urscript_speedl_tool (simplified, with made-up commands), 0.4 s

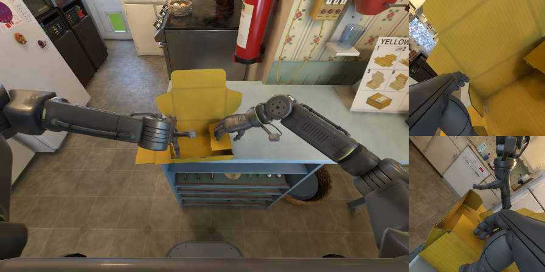R 81 469 343, -21 97 10, -98 -20 -5, 51, tips 12 8 105, 18 72 106, 3 72 105, -10 72 102, -23 74 91. L -96 459 336, 13 99 7, 20 4 -98, 81, tips 13 31 89, 18 -110 89, 3 -111 91, -11 -111 88, -26 -106 69. Base. Head 0 52. Camera 1342, 0 80 60, 100 0 0

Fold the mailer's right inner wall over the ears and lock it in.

right: speedl(in_tool([0.000, -0.042, -0.036, -0.31, -0.01, 0.05]), a=5)
right: rq_move(39)
right: set_thumb([0.000, -0.019, 0.000])
right: set_index([0.002, 0.024, -0.003])
right: set_middle([0.000, 0.020, 0.000])
right: set_ring([0.000, 0.015, 0.000])
right: set_little([0.000, 0.014, -0.004])
left: speedl(in_tool([-0.006, 0.024, 0.025, -0.23, 0.00, -0.03]), a=5)
left: rq_move(0)
left: set_thumb([0.000, 0.000, 0.000])
left: set_index([0.000, 0.000, 0.000])
left: set_middle([0.000, 0.000, 0.000])
left: set_ring([0.000, 0.000, 0.000])
left: set_little([0.000, 0.000, 0.000])
set_base([0.000, 0.000, 0.000])
set_head([0.00, 0.00])
